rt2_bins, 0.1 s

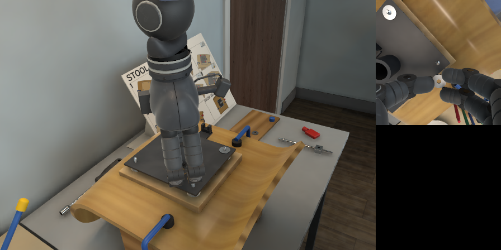R 512 -515 269, -1 -1 -100, 13 99 -1, 8, tips 0 -17 159, 15 14 160, -15 13 160. Base. Camera 601 -106 625, -21 -81 -54, -95 29 -7

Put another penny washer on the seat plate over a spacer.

0 128 128 122 128 128 128 255 128 128 128 128 128 128 128 128 128 128 128 128
